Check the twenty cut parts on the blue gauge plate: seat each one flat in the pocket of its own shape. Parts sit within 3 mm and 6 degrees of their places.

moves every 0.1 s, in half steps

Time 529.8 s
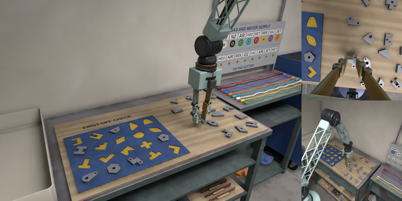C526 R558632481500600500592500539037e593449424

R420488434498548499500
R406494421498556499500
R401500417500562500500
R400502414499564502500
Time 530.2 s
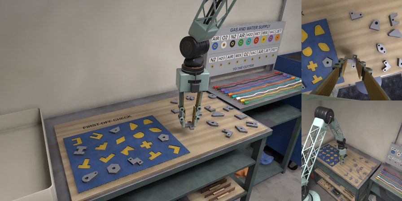C526 R541630465502600501600498502037e581448414

R400500414499562504500
R400500414499562504500
R400500414497564503500
R399502416496564505500
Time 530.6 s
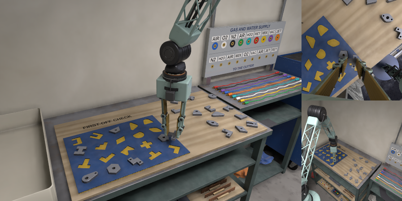C526 R521630447502600502591499458037e569448402

R406504421496558505500
R420510432499550504500
R441522451499538504500
R465530472499522504500
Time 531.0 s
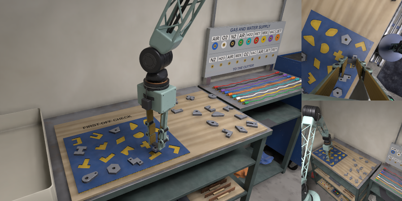C526 R505633432502600501570500428037e559451394

R484530490497510503500
R496522499
R500510500
R500504500
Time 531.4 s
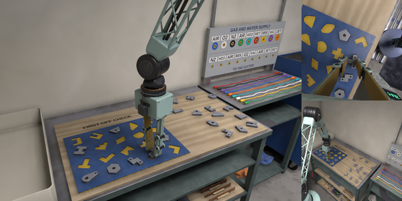C526 R503637431501600500567499425037e556454395

hold
R499500502
hold
hold
R500502500
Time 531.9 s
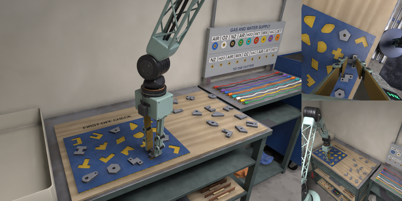C526 R503638431501600500567499425037e556454395

R501506498
R501510498
R500510500
R500508500
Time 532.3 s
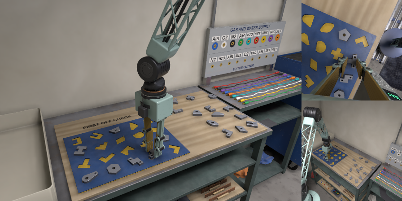C526 R503639431501600500567500425037e555455396

R500506500
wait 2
R500500500
hold
R500500500499500502510
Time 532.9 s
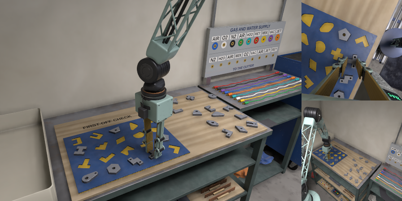C526 R503640431500600500567500425037e554455396

R500500500499500502508
R500500500500500500500
hold
hold
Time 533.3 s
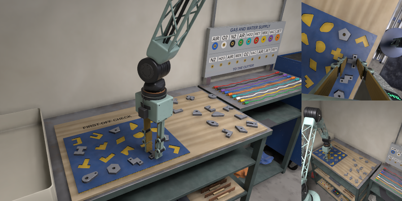C526 R503640431500600500567500426045e554455396

R500492500
R502482501
R506466502
R515458506500498500511
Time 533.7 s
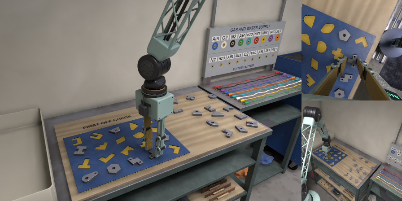C526 R504637431500600500567500426045e556453395

R539464516
R567480527500496500500
R597494538500494500500
R618496545500492500500
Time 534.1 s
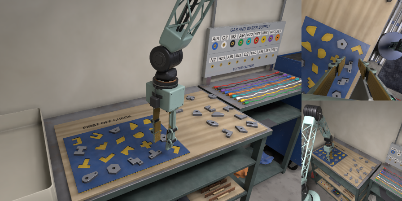C526 R516632436499600500569501428056e566447397

R633500551501492498500
R638500555499490497500
R638500555500490496500
R638500555501492496500
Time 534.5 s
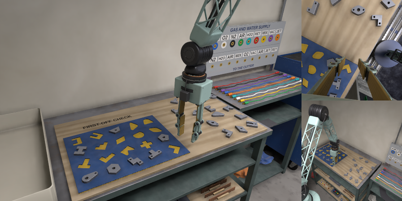C526 R543631448498600499574501432056e582443407

R636502552501492496500
R636500552501492496500
R636500552502492494500
R628500551502492494500
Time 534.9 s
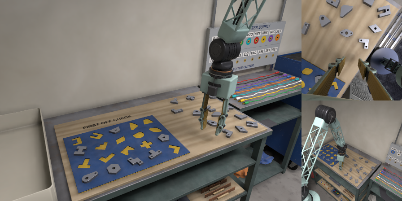C526 R570631460497600499577502437056e599441416

R610502543500492494500
R586506534500494494500
R554514522
R527522512502498494500
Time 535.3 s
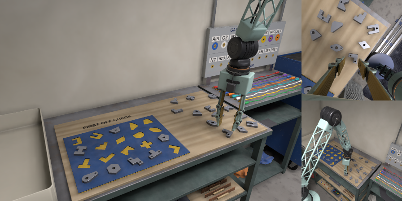C526 R588632467498600499580501440056e610441422

R509524505
R502516501
hold
hold
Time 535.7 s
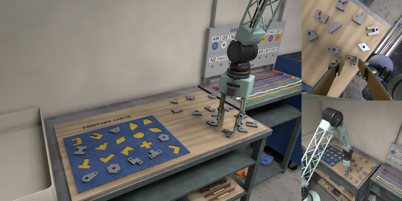C526 R589636468500600499580500440056e609444425

hold
R500510500
R498518499
R498522499
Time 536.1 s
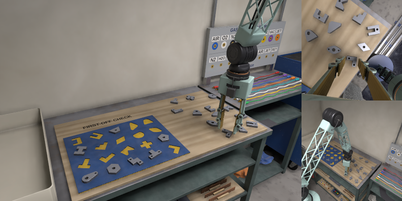C526 R589638468500600500580500440056e608445426

R500520500
R500514500
R500508500500502500481
hold
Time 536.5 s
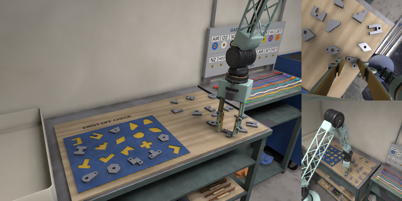C526 R589641468500600500580500440056e607447428

hold
hold
hold
hold
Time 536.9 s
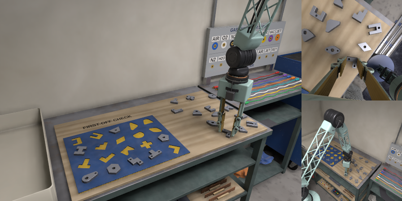C526 R589641468500600500580500440045e607447428

R500498500
R500492500500500500490
R500482500
R494464498500498500500
R487450495
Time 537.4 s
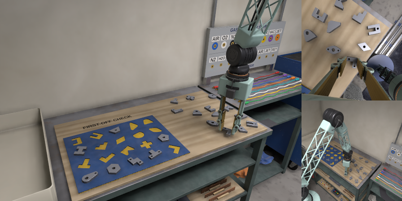C526 R589637468500600500580500440045e608444425

R465456485500494500500
R440472478500492500500
R412490468500488500500
R394496459500484500500
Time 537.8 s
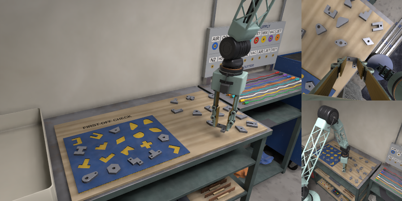C526 R578631463501600500583500444045e602440417

R383500453499482502500
R381500452499482504500
R379500451497482503500
R378500451497484503500
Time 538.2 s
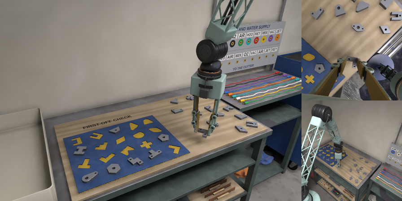C526 R554630453502600501590499455045e587442409

R379502451499484504500
R384502455498484506500
R403508462498486506500
R424516470496488505500
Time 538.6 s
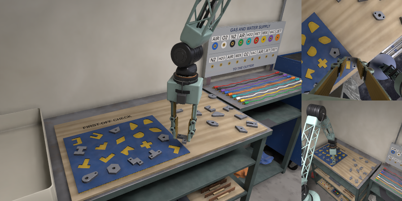C526 R531631443502600501594498465045e573445402

R452526480498492506500
R476530491
R492526497
R500516500
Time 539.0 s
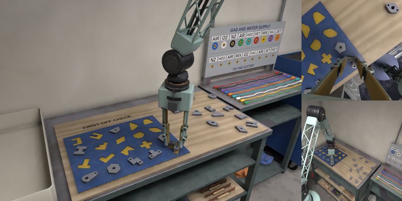C526 R524637440501600500595499469045e568449402

R502506501
hold
hold
hold
R500504500
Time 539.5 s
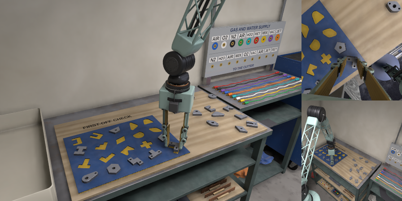C526 R525637440500600500595500469045e567449403

R500506500
R500510500
R501508498
R500508500
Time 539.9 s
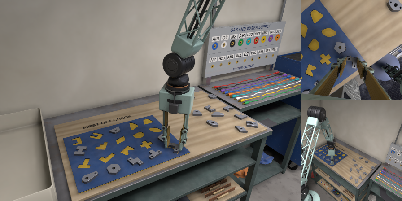C526 R525639440500600500595500469045e567450404

R500506500
R500504500
hold
hold
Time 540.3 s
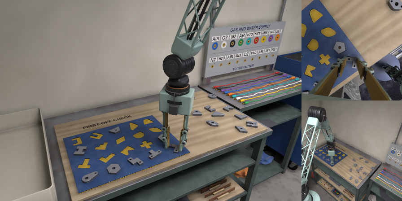C526 R525640440500600500595500469045e566451404

R500500500500500500510
R500500500500500500508
hold
hold
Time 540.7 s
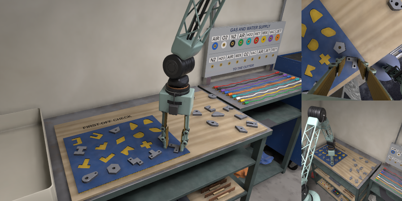C526 R525640440500600500595500469053e566451404

hold
R500492500
R500482500
R503468503500498500500
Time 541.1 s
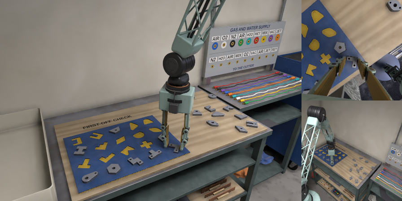C526 R525638440500600500595500469053e567450403

R512460509500494500495
R530468524500488500500
R551484540500480500500
R574498559498470499500
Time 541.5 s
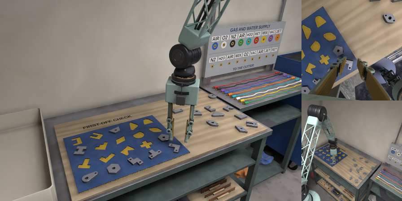C526 R532633446500600500598500479048e574446404

R591498570498464499500
R601498578501460498500
R604500581503460499500
R605500579503458499500
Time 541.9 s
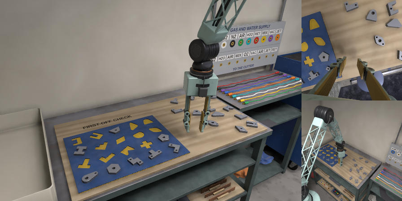C526 R552632462498600499600502508048e586445414

R604500581501458496500
R603500580501460496500
R598500576503462497500
R585502565503466497500
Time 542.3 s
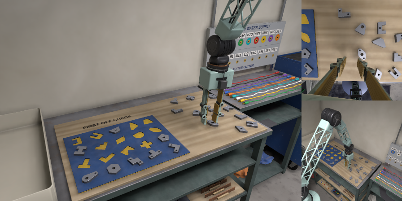C526 R572632479498600499593502536048e600447425

R565504549504474495500
R540512532504484495500
R522518516503492497500
R507520505
